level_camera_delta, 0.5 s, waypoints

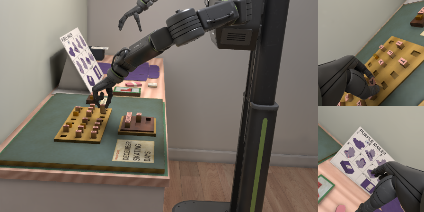R -126 243 2006, 0 100 0, -100 0 0, 81, tips 13 -10 103, 18 89 104, 3 90 105, -11 90 102, -24 88 86. L -181 455 1415, 4 100 -1, 99 -4 -10, 6, tips 13 -25 104, 13 -51 105, 6 -37 55, -8 -34 50, -18 -33 45. Base. Camera 1343, 2 30 95, 100 -6 0

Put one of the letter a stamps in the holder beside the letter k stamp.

R500500500 L543487500480613471494t501489497i501511496m500499497r499499497l500499499 B500500500
